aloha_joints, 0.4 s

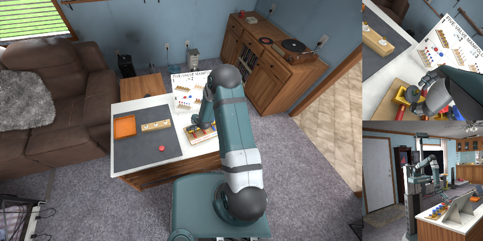R joints -8 57 117 -31 0, 545 80 884, 0 0 -100, 99 13 0, 45, tips 16 16 124, 24 75 125, 6 75 125. Torso joints 801. Base. Head 0 56. Camera 10 173 1744, 56 0 -83, 0 -100 0
[-0.132, 0.997, 2.043, -0.545, 0.003, 0.46, 0.016, 0.016, 0.124, 0.024, 0.075, 0.125, 0.006, 0.075, 0.125, 0.801, 0.000, 0.000, 0.000, -0.001, 0.980]

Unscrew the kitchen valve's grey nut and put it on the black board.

[-0.118, 1.000, 2.034, -0.537, -0.002, 0.43, 0.015, 0.019, 0.124, 0.024, 0.076, 0.125, 0.006, 0.075, 0.125, 0.801, 0.000, 0.000, 0.000, -0.004, 0.980]
